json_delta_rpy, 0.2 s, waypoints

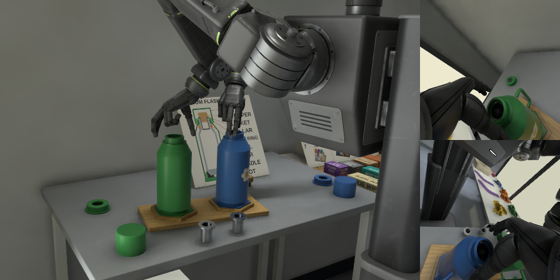R 413 -28 238, 0 0 -100, -62 79 0, 81, tips 13 -9 104, 20 87 105, 5 88 105, -8 34 55, -18 33 50. L 466 134 238, 0 1 -100, -52 -85 0, 81, tips 13 9 104, 20 -88 105, 5 -88 105, -8 -34 55, -18 -32 49. Base. Camera -402 738 501, 74 -62 -26, -63 -77 3

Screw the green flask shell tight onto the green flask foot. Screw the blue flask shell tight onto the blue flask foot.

{"right": {"position": {"x": 0.4, "y": 0.2, "z": -21.7}, "thumb": {"thumb_x": 0.0, "thumb_y": 0.5, "thumb_z": 0.1}, "index": {"index_x": 0.0, "index_y": 0.5, "index_z": -0.3}, "middle": {"middle_x": 0.0, "middle_y": 0.1, "middle_z": -0.3}, "ring": {"ring_x": 0.0, "ring_y": 0.0, "ring_z": -0.3}, "little": {"little_x": 0.1, "little_y": 0.0, "little_z": 0.1}}, "left": {"position": {"x": -0.2, "y": -0.6, "z": -21.7}, "thumb": {"thumb_x": 0.1, "thumb_y": 0.1, "thumb_z": 0.0}, "index": {"index_x": -0.1, "index_y": 0.5, "index_z": 0.0}, "middle": {"middle_x": -0.1, "middle_y": 0.8, "middle_z": -0.1}, "ring": {"ring_x": 0.0, "ring_y": -0.2, "ring_z": 0.1}, "little": {"little_x": 0.2, "little_y": 0.0, "little_z": -0.1}}}
